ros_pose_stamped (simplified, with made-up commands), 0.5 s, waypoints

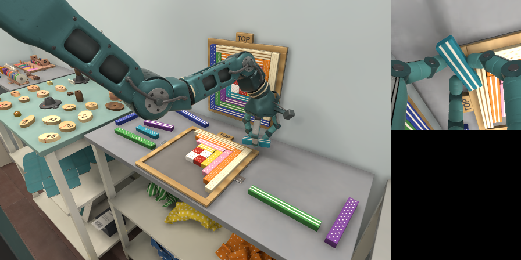R 620 93 55, 0 0 -100, -96 28 0, 27, tips 0 -21 151, 21 12 152, -17 10 151. Base. Camera 216 -421 472, 31 80 -52, 93 -38 -3
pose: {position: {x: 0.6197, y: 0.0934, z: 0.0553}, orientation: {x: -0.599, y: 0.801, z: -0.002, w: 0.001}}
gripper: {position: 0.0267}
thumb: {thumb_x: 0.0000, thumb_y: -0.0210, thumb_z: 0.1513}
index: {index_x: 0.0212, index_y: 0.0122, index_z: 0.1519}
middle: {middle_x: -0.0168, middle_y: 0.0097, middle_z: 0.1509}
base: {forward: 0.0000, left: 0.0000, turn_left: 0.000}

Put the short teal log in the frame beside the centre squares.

pose: {position: {x: 0.4797, y: 0.0988, z: 0.0556}, orientation: {x: -0.532, y: 0.847, z: -0.002, w: -0.003}}
gripper: {position: 0.0114}
thumb: {thumb_x: 0.0000, thumb_y: -0.0160, thumb_z: 0.1493}
index: {index_x: 0.0113, index_y: 0.0063, index_z: 0.1479}
middle: {middle_x: -0.0100, middle_y: 0.0058, middle_z: 0.1480}
base: {forward: 0.0001, left: 0.0000, turn_left: 0.000}
